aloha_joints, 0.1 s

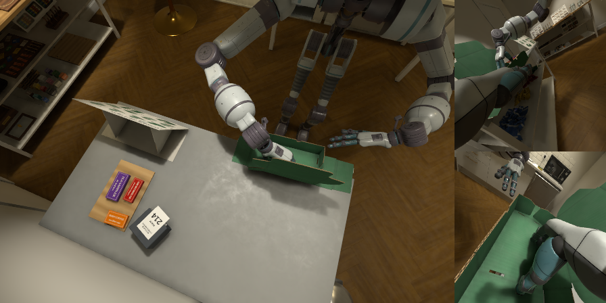R joints 81 43 -66 100 90 -63 -41, 675 -72 871, 2 2 -100, 6 100 2, 111, tips 22 -8 153, 29 124 155, 5 124 155. L joints 9 46 3 126 85 -64 -50, 465 232 833, 12 -28 -95, -35 89 -30, 35, tips 72 -128 92, 37 -177 119, 5 -189 126. Torso joints 466. Base. Camera 1076 -120 1893, -34 -18 -93, -36 93 -5
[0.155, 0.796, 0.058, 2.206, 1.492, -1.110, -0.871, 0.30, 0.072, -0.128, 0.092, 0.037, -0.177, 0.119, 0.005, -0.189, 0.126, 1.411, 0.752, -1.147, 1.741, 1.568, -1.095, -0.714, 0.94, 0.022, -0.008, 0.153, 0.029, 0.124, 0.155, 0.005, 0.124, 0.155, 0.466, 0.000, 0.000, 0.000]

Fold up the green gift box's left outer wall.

[0.043, 0.751, 0.187, 2.161, 1.588, -1.059, -0.984, 0.29, 0.072, -0.128, 0.092, 0.038, -0.177, 0.119, 0.006, -0.189, 0.126, 1.401, 0.751, -1.151, 1.734, 1.566, -1.088, -0.714, 0.81, 0.026, -0.002, 0.154, 0.029, 0.124, 0.154, 0.006, 0.119, 0.156, 0.465, 0.000, 0.000, 0.000]
